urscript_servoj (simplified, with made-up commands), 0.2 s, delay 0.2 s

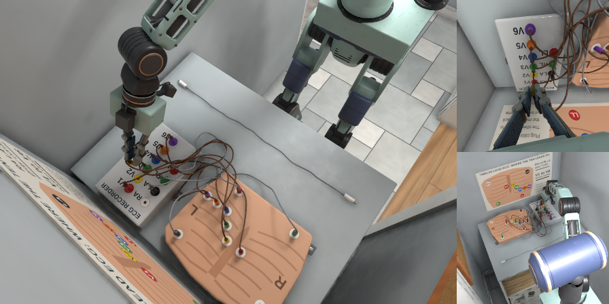R joints 22 48 6 71 1 35 -29, 737 -209 148, 44 -6 -89, -14 98 -13, 11. Torso joints 394. Base. Camera 800 171 828, -28 -28 -92, -61 79 -5
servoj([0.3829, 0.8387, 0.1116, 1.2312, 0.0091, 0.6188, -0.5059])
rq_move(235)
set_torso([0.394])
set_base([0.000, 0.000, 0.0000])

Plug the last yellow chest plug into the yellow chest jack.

servoj([0.4768, 0.8966, 0.2083, 1.3517, 0.1233, 0.3379, -0.4955])
rq_move(255)
